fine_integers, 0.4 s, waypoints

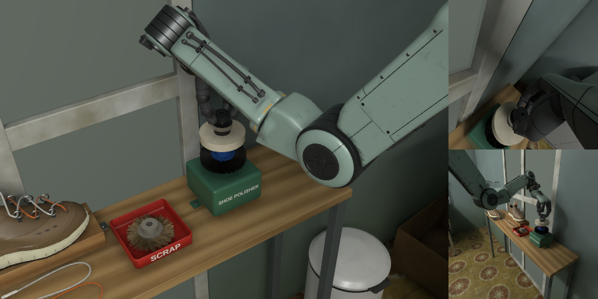R 640 14 225, 0 -1 -100, 12 -99 1, 28, tips 21 32 149, 31 79 150, 8 79 150, -13 52 67. Camera -111 525 827, 65 -45 -61, -58 -82 -2
63977,1387,22525,31308,1831,-17,2819,2059,3177,14851,3091,7885,14979,798,7928,14992,-1336,5206,6743

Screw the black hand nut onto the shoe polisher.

63973,1354,22570,30254,8497,31,3292,2071,2843,14864,3075,8164,14995,788,8205,15002,-1334,5214,6746
